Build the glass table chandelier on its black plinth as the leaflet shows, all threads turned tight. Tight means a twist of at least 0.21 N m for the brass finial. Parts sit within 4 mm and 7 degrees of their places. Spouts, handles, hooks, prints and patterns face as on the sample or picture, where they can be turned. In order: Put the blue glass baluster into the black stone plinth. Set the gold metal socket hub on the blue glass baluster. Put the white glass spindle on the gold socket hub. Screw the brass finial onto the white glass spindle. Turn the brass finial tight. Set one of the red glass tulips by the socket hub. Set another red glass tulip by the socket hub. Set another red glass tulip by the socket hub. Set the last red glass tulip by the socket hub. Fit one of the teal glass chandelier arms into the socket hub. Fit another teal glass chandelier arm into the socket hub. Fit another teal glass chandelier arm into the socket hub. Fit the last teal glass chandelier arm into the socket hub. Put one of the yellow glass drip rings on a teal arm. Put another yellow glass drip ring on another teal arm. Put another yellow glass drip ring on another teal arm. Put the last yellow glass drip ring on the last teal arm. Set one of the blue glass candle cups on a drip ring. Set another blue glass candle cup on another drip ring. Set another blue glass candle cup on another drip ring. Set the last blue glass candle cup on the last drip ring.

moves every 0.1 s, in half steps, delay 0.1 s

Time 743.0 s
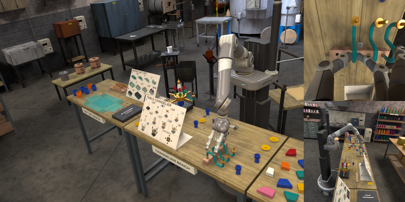C527 R573750565495600495428493431006t500484675i530607670m500513677r470610669e602610632

R500498500i500493504r500494504
R500490500r500493504
R500478500i500495502r500495502
R502468500r500498501
R502462500i500497501r500498501
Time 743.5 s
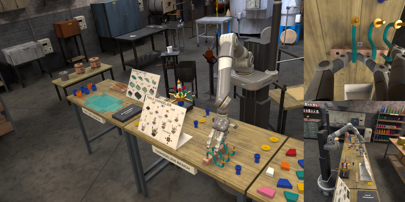C527 R573746565495600495428493431006t500484675i530599675m500513677r470600674e603608633

R500456500i500496502r500496502
R500450500r500497501
R496434502500502500500
R494418508r500498501
R489406519500506498500
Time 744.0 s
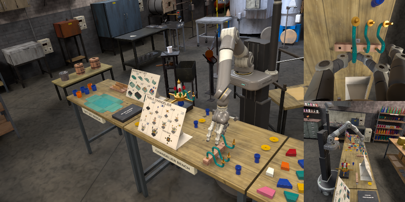C527 R573731565494600495428493431006t500484675i530595676m500513677r470597675e606601638

R479402527500510498500
R472406535502512498500
R466410542502516500500
R458418550500518500500
R453428560500520498500
